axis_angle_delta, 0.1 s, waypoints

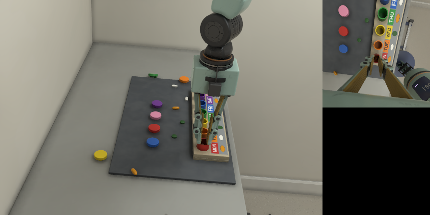R 522 40 76, 0 0 -100, -83 -55 0, 18. Base. Camera 103 904 766, 47 -70 -54, -80 -59 7

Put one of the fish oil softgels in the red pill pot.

position: 0.0 0.0 0.1; rotation: 0.02 -0.84 0.54 0.2
base: 0.0 0.0 0.0
